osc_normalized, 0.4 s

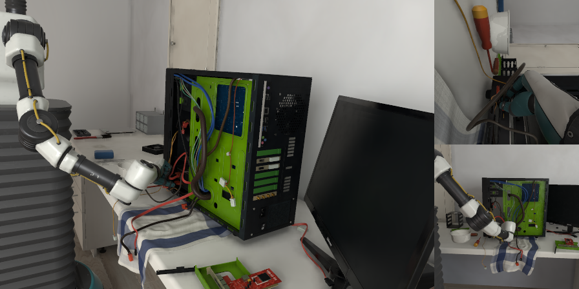R 437 -391 795, 82 14 -56, 4 96 29, 0, tips 14 38 126, 16 52 126, 6 45 63, -11 43 56, -22 42 51. Camera -17 -1414 1188, 52 83 -21, 85 -52 6

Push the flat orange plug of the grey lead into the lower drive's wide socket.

[-0.020, -0.023, 0.011, 0.000, 0.000, 0.000, 0.91, -0.004, -0.125, 0.021, -0.017, 0.134, 0.028, 0.000, -0.002, 0.053, 0.003, -0.015, 0.061, 0.003, -0.012, 0.027]
